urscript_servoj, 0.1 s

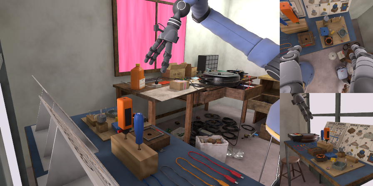R joints 132 39 -100 117 -83 14 -124, 721 -154 320, 40 4 -91, 35 -93 11, 152, tips 0 -92 177, 15 90 178, -15 90 178. Torso joints 519. Base. Camera 757 679 401, 5 -96 -26, -100 -5 0
servoj([2.3120, 0.6833, -1.7520, 2.0396, -1.4422, 0.2396, -2.1589])
rq_move(0)
set_thumb([0.000, -0.092, 0.177])
set_index([0.015, 0.090, 0.178])
set_middle([-0.015, 0.090, 0.178])
set_torso([0.519])
set_base([0.000, 0.000, 0.0000])

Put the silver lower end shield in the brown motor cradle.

servoj([2.3128, 0.6820, -1.7513, 2.0405, -1.4425, 0.2398, -2.1574])
set_base([0.048, -0.021, 0.0368])
